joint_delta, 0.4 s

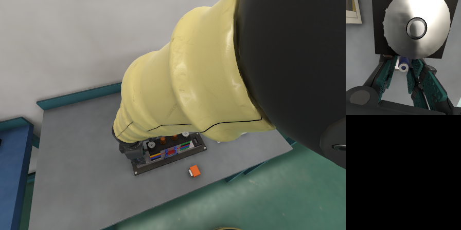R joints 129 -12 -3 99 21 -31 129, 764 -147 903, 1 1 -100, -65 76 0, 27. Torso joints 686. Base. Camera 527 -21 1544, 30 -49 -82, -85 -53 2

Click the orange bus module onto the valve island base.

R556510532552512525480537 B500500500
